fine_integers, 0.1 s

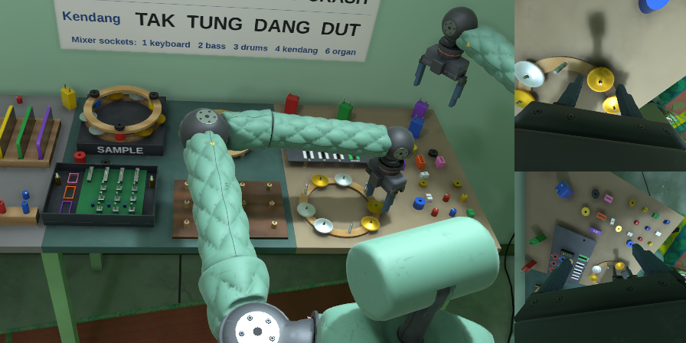R 922 -174 281, 0 0 -100, -68 -73 0, 110. L 715 -60 35, 0 0 -100, -81 -59 0, 60. Base. Camera -487 271 1166, 74 1 -67, 10 -99 10
92249,-17354,28063,-29217,11511,-25,11000,71468,-6029,3459,-27973,14294,15,6025,0,0,0

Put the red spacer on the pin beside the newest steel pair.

92228,-17374,28075,-29210,11508,-27,11000,71437,-6025,8090,-27971,14294,23,6025,4,-2,-3
